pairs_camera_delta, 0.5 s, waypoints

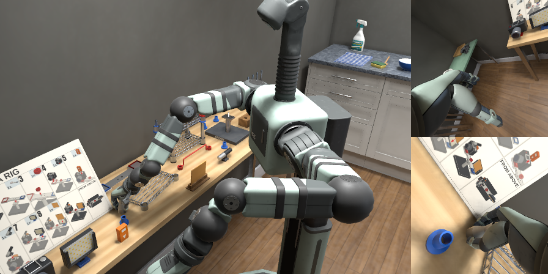R -323 273 1346, -2 87 49, -87 -26 43, 22, tips 13 20 104, 18 56 105, 4 55 105, -10 50 102. L -88 331 754, -1 87 49, 94 -16 30, 81, tips 13 11 103, 17 -89 104, 3 -89 105, -10 -90 102. Base. Camera 914, 1 -87 -49

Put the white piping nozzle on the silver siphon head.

R: position x=+0 y=-33 z=-18 grip=-17 thumb thumb_x=+1 thumb_y=+14 thumb_z=-4 index index_x=-1 index_y=-9 index_z=-2 middle middle_x=+0 middle_y=-5 middle_z=-2 ring ring_x=+0 ring_y=+1 ring_z=+0 | L: position x=+0 y=+0 z=+0 rotation rx=+0.0 ry=+0.0 rz=-0.1 thumb thumb_x=+0 thumb_y=+0 thumb_z=+0 index index_x=+0 index_y=+0 index_z=+0 middle middle_x=+0 middle_y=+0 middle_z=+0 ring ring_x=+0 ring_y=+0 ring_z=+1 | base forward=+0 left=+0 turn_left=+0.0
